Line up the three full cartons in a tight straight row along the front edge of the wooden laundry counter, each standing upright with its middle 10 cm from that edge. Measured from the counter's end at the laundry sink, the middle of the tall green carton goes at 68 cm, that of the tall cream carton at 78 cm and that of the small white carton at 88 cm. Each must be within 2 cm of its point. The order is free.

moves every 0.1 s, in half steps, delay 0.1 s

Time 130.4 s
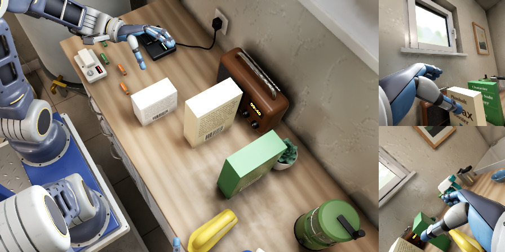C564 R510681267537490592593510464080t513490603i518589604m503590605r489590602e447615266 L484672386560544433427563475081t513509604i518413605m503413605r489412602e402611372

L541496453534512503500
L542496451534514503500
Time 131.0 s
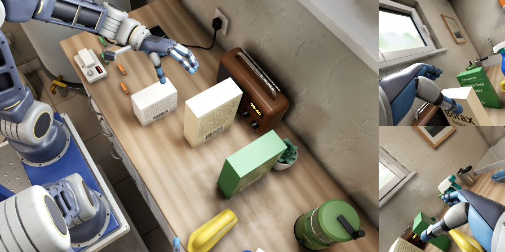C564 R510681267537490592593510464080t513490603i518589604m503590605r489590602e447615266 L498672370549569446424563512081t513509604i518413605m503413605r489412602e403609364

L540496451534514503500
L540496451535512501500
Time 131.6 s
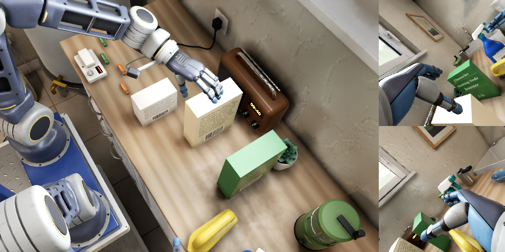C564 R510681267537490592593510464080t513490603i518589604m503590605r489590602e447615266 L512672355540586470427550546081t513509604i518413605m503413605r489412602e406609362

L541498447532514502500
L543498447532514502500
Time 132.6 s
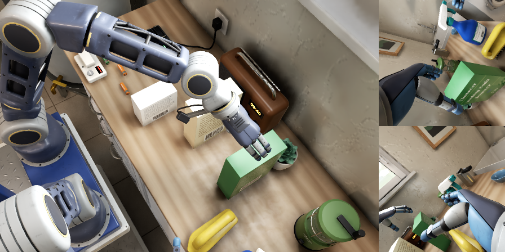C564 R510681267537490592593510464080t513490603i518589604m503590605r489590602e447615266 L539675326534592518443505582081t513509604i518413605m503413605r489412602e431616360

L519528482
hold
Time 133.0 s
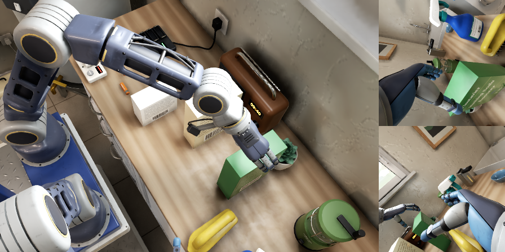C564 R510681267537490592593510464080t513490603i518589604m503590605r489590602e447615266 L543680323534591523445500583081t513508604i518413605m503413605r489412602e438620357

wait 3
L494496500
hold
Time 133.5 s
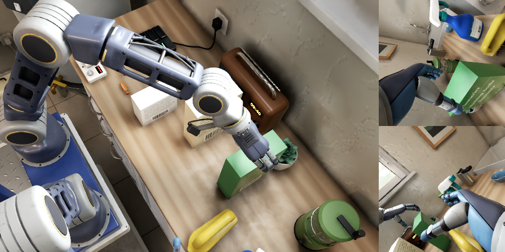C564 R510681267537490592593510464080t513490603i518589604m503590605r489590602e447615266 L543680323534591522445500583081t513508604i518413605m503413605r489412602e438620357

hold
L498496499
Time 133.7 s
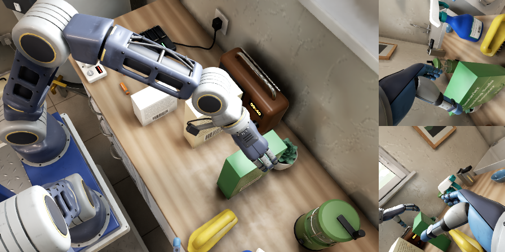C564 R510681267537490592593510464080t513490603i518589604m503590605r489590602e447615266 L543680323534591522445500583081t513508604i518413605m503413605r489412602e438619357

hold
L498500501
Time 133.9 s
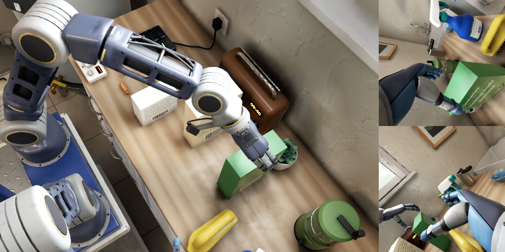C564 R510681267537490592593510464080t513490603i518589604m503590605r489590602e447615266 L543680323534591522445500583081t513508604i518413605m503413605r489412602e438619357

L503512503
L509526506
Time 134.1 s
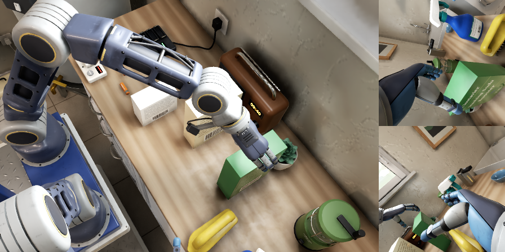C564 R510681267537490592593510464080t513490603i518589604m503590605r489590602e447615266 L543680323534591522445500583081t513508604i518413605m503413605r489412602e438619357

L513540512
L517548513500502500500
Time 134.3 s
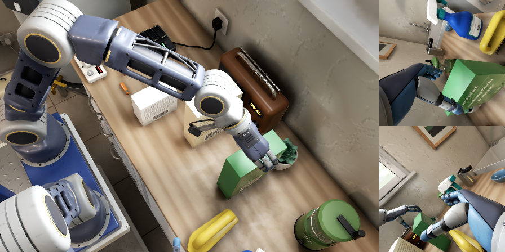C564 R510681267537490592593510464080t513490603i518589604m503590605r489590602e447615266 L544684324534591522445500583081t513508604i518413605m503413605r489412602e440620357

L516542510
L511528507
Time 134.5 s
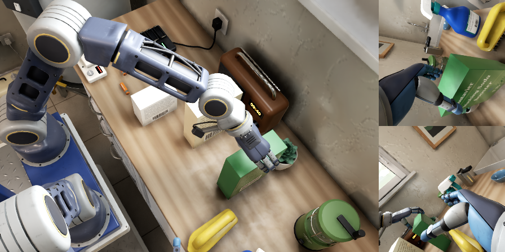C564 R510681267537490592593510464080t513490603i518589604m503590605r489590602e447615266 L547690326534591522445500584081t513508604i518413605m503413605r489412602e443622359

L503514503
hold
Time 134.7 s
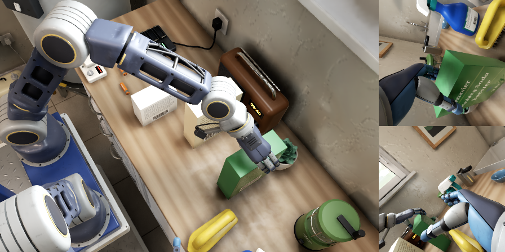C564 R510681267537490592593510464080t513490603i518589604m503590605r489590602e447615266 L548692326534591522446500584081t513508604i518413605m503413605r489412602e445624360

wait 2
Lt500493501i500508501m500505500r500505500
hold
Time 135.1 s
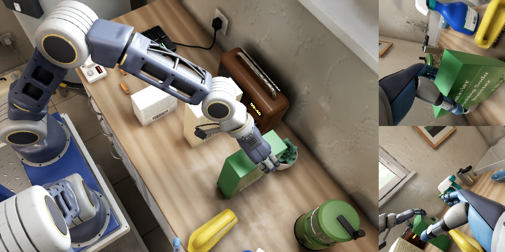C564 R510681267537490592593510464080t513490603i518589604m503590605r489590602e447615266 L548693326534591522446500584081t513508604i518413605m503413605r489412602e445624360

Lt500494500m500505500r500505500
Lt500496500i500504500m500505500r500505500
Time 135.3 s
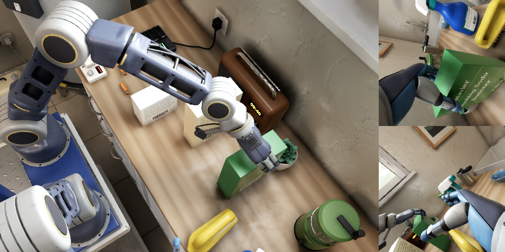C564 R510681267537490592593510464080t513490603i518589604m503590605r489590602e447615266 L548693326534591522446500584073t513503605i518419605m503417605r490416602e445624360

Lt500497500i500504500m500505500r500505500
Lt500496500i500504500m500505500r500505500
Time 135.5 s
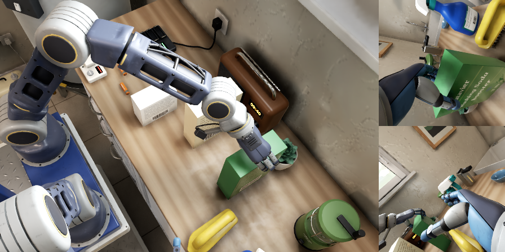C564 R510681267537490592593510464080t513490603i518589604m503590605r489590602e447615266 L548693326535591522446500584068t513501605i518422606m503419605r490419602e445624360

Lt500496500i500504500m500505500r500505500
Lt500496500i500504500m500505500r500505500
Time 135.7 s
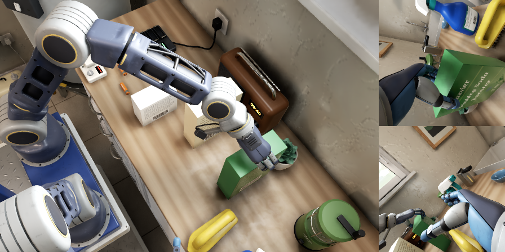C564 R510681267537490592593510464080t513490603i518589604m503590605r489590602e447615266 L548692326535591522446500584063t513499605i518424606m503423605r490422602e445624360

Lt500496500i500504500m500505500r500505500
Lt500496500i500499500m500501500r500505500
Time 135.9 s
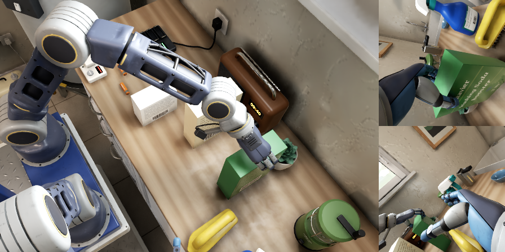C564 R510681267537490592593510464080t513490603i518589604m503590605r489590602e447615266 L548692326535591522446500584058t513496605i518426605m503426605r490425602e445624360

Lt500493500i500504500m500502500r500501500
Lt501478498i500512499m500506499r500503500
Lt502466494i499521498m500511499r500505500
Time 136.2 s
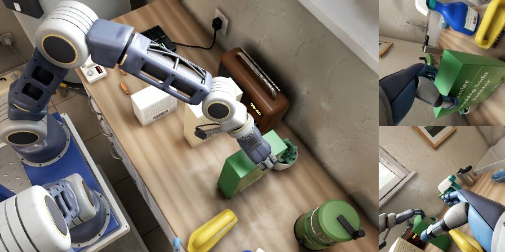C564 R510681267537490592593510464080t513490603i518589604m503590605r489590602e447615266 L548692326535591522446500584057t513495605i518426605m503426605r489426602e445624360

Lt502464492i499522497m500512498r500506500
Lt502463491i499524497m500514498
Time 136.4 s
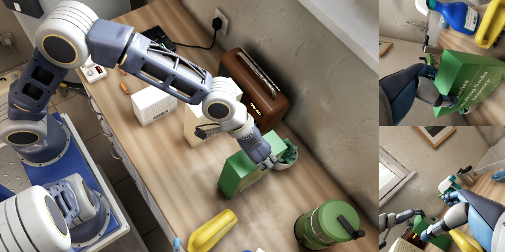C564 R510681267537490592593510464080t513490603i518589604m503590605r489590602e447615266 L548693326535591522446500584054t513493605i517427605m503426605r489426602e445624360

hold
Lr501506500
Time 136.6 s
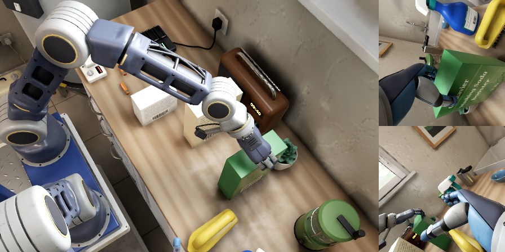C564 R510681267537490592593510464080t513490603i518589604m503590605r489590602e447615266 L548692326535591522446500584054t513493605i517427605m503426605r489426602e445624360

hold
hold
L498486499
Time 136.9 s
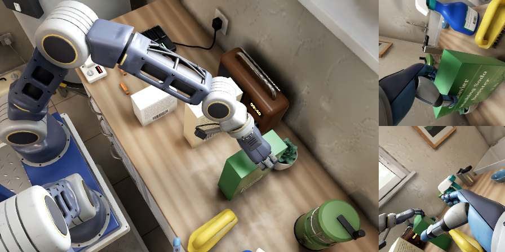C564 R510681267537490592593510464080t513490603i518589604m503590605r489590602e447615266 L548692326535591522446500584054t513493605i517427605m503426605r489426602e445624360

L496476499
L496460499501500498500
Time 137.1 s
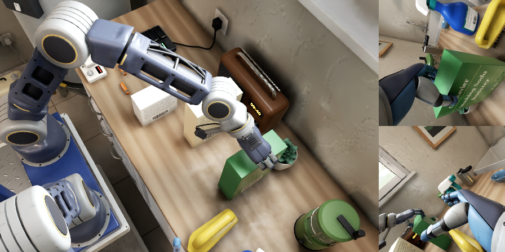C564 R510681267537490592593510464080t513490603i518589604m503590605r489590602e447615266 L548692326534591522446500584054t514493605i517427605m503427605r489427602e445624360

L499448498t499462490
L499452498
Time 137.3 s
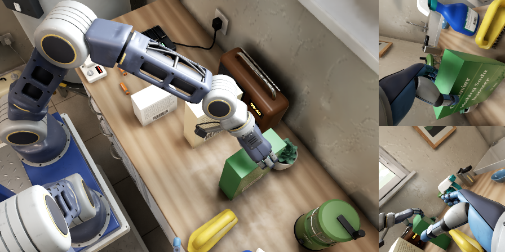C564 R510681267537490592593510464080t513490603i518589604m503590605r489590602e447615266 L548690327534591522446500584054t516493605i517427605m503427605r490428602e444623359

L495458497t497462490i500524496
L494468498
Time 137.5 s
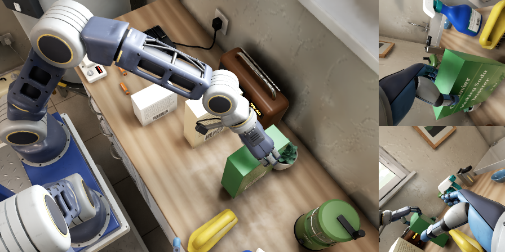C564 R510681267537490592593510464080t513490603i518589604m503590605r489590602e447615266 L548686326535591523446500584054t516493605i517427605m503427605r490428602e443623359

hold
hold
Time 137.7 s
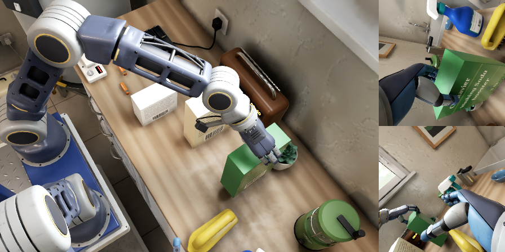C564 R510681267537490592593510464080t513490603i518589604m503590605r489590602e447615266 L548683326535591523446500584054t515494605i517427605m503427605r490428602e443622359

Lt496462490m501513498
hold
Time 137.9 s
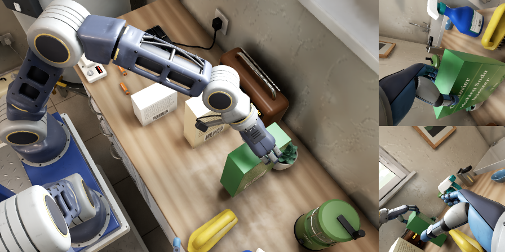C564 R510681267537490592593510464080t513490603i518589604m503590605r489590602e447615266 L548683326535591522446500584054t515494605i518427605m503427605r490428602e443622359

hold
L497492497
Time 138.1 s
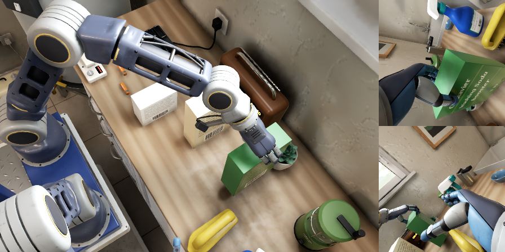C564 R510681267537490592593510464080t513490603i518589604m503590605r489590602e447615266 L548683326535591522446500584054t514494605i518427605m504427606r490427602e443622359

hold
hold
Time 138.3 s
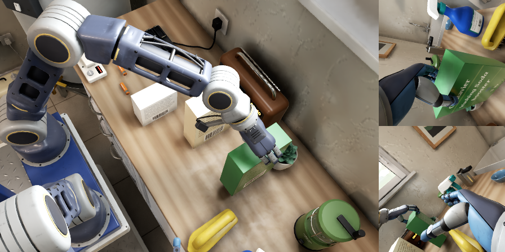C564 R510681267537490592593510464080t513490603i518589604m503590605r489590602e447615266 L548683326535591522446500584054t513494605i518427605m504427606r490427602e443622359

hold
L490490497
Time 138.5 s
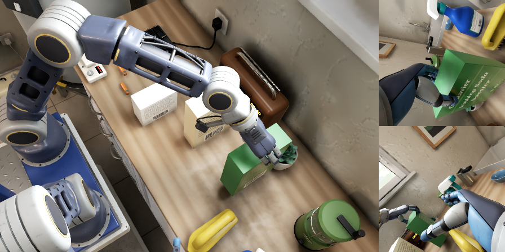C564 R510681267537490592593510464080t513490603i518589604m503590605r489590602e447615266 L548683326535591522446500584054t513494605i518427605m504427606r490427602e443622359

L483490495
L472490495
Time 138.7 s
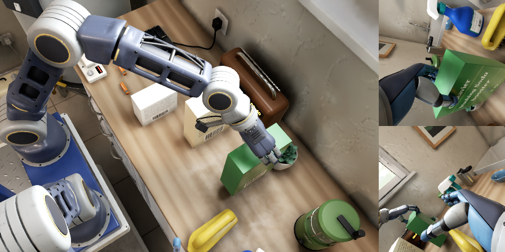C564 R510681267537490592593510464080t513490603i518589604m503590605r489590602e447615266 L547683326535591522446500584054t513494605i518427605m504427606r490427602e442622359

L460492494
L446490492
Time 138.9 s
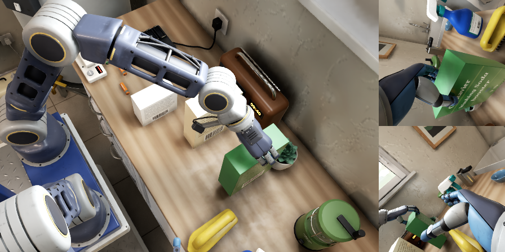C564 R510681267537490592593510464080t513490603i518589604m503590605r489590602e447615266 L545683326535591522446500584054t513494605i518427605m504427606r490427602e440621359

L434490491
L421492487500502500500
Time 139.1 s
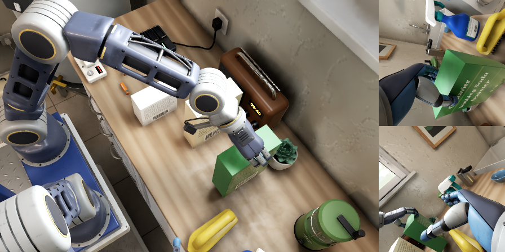C564 R510681267537490592593510464080t513490603i518589604m503590605r489590602e447615266 L540683325535591522446500584054t513494605i518427605m504427606r490427602e436618358

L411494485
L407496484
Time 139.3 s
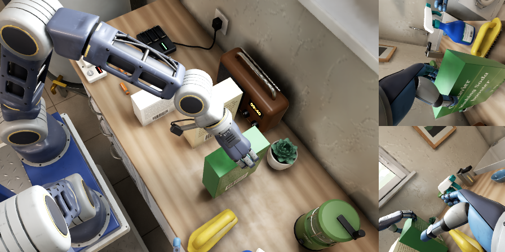C564 R510681267537490592593510464080t513490603i518589604m503590605r489590602e447615266 L532683324535591522446500584054t513494605i518427605m504427606r490427602e429615358

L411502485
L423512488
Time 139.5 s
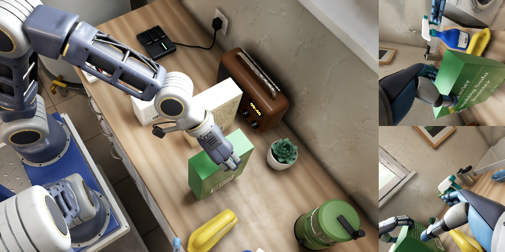C564 R510681267537490592593510464080t513490603i518589604m503590605r489590602e447615266 L522683322536591522446501584054t511494605i518427605m504427606r490427602e420612356

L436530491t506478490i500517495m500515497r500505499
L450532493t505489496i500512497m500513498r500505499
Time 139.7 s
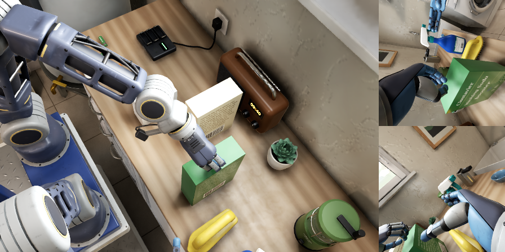C564 R510681267537490592593510464080t513490603i518589604m503590605r489590602e447615266 L514684321536591522446501584003t511460597i517449602m504439604r490432602e413610354

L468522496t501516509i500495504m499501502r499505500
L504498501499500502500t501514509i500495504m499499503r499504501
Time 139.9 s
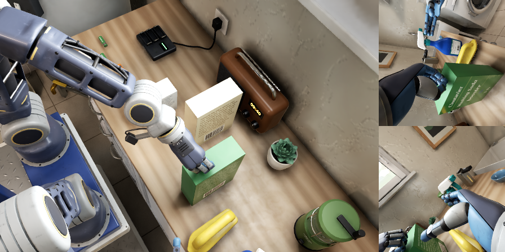C564 R510681267537490592593510464080t513490603i518589604m503590605r489590602e447615266 L509687320536591522446501584000t512456596i517453601m504448602r490435601e409609353

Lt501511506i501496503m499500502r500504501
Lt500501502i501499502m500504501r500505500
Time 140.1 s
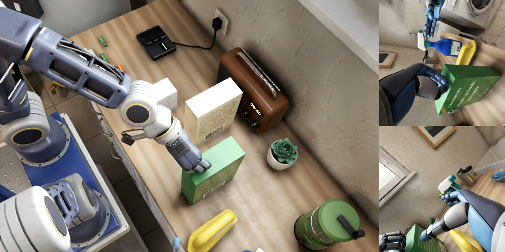C564 R510681267537490592593510464080t513490603i518589604m503590605r489590602e447615266 L508686320536591522446501584004t512466602i517452603m503446605r489437602e409609353

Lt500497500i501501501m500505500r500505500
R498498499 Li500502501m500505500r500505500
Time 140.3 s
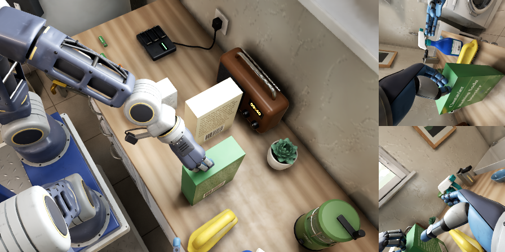C564 R510681267537490592593510464080t513490603i518589604m503590605r489590602e447615266 L510686320536591522446501584006t512468604i517451604m503448605r490440602e410609353

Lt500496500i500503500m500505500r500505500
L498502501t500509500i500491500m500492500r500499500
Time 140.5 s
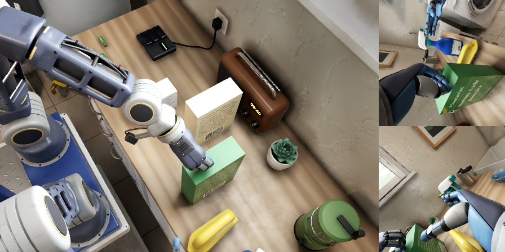C564 R510681267537490592593510464080t513490603i518589604m503590605r489590602e447615266 L510686320536591522446501584002t513466604i517452605m503451605r489443602e410609353

L498494501t500524500i500476499m500479500r500490500
L498484501t500535500i500461498m500472500r500475500
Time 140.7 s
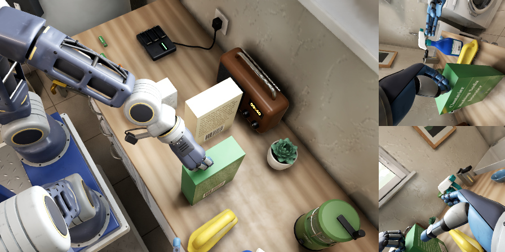C564 R510681267537490592593510464080t513490603i518589604m503590605r489590602e447615266 L510686320536591522446501584002t512466604i517452605m503452605r490445602e410609353

L500478500t500534499i500466498m500472500r500475501
L498482499t500523499i500483500m500479500r500482500
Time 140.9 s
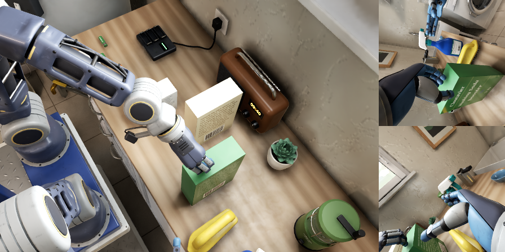C564 R510681267537490592593510464080t513490603i518589604m503590605r489590602e447615266 L510684320536591522446501584041t513485605i517430605m503434606r489434603e409609353

Li500498501m500487499r500489499
L498496499i500501501r500494499
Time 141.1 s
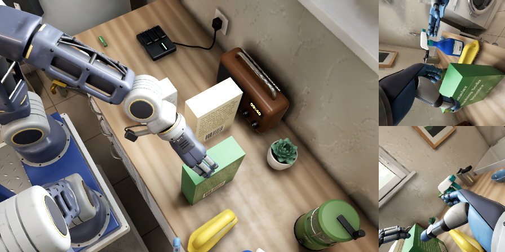C564 R510681267537490592593510464080t513490603i518589604m503590605r489590602e447615266 L510682320535591522446501584077t512504604i517412604m503418606r489419603e408609353

hold
hold
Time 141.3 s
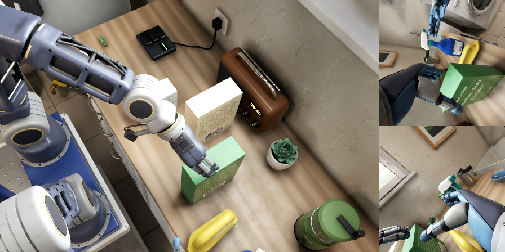C564 R510681267537490592593510464080t513490603i518589604m503590605r489590602e447615266 L510682320535591522446501584081t512508604i517414605m503413605r489414603e408609353

hold
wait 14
L521500497499500502500
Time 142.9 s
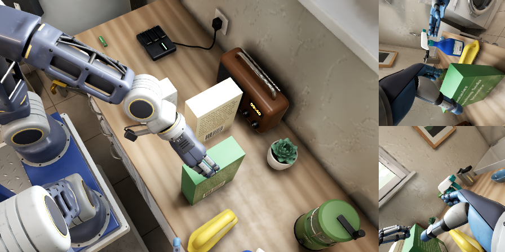C564 R510681267537490592593510464080t513490603i518589604m503590605r489590602e447615266 L510682320535591522446501584081t512509604i517413605m503413605r489413602e408609353

L543504495501502504500
L546526500
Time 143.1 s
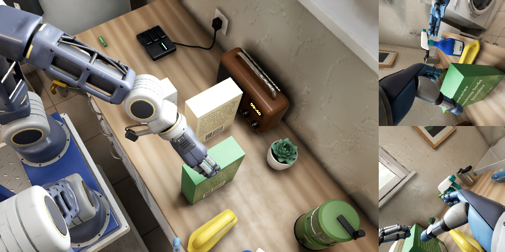C564 R510681267537490592593510464080t513490603i518589604m503590605r489590602e447615266 L512682320535591522446501584081t512509604i517413605m503413605r489413602e411610354

L535546507
L524548511
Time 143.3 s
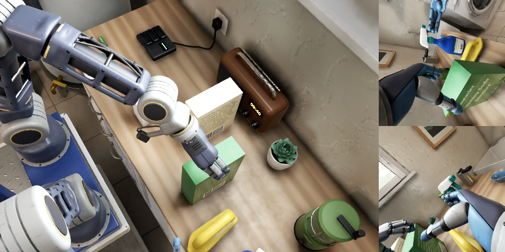C564 R510681267537490592593510464080t513490603i518589604m503590605r489590602e447615266 L517685320534592522447499585081t512509604i517413605m503413605r489413602e417611356

L514540510
L507522506
